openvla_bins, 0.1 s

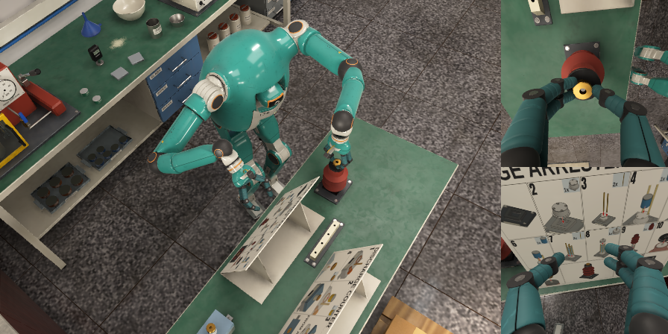R 43 119 1543, 60 77 20, -68 63 -38, 59, tips 0 -39 145, 12 38 147, -12 37 146. L 324 -21 1624, 8 56 83, -70 -56 44, 21, tips 0 19 145, 12 -18 147, -12 -21 146. Base. Camera 1531, -8 -57 -82

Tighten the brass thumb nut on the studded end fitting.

128 128 128 128 128 128 121 128 128 128 128 128 128 128 128 128 128 128 128 132 151 163 14 128 128 128 128 128 128 128 128 128 128 128 128
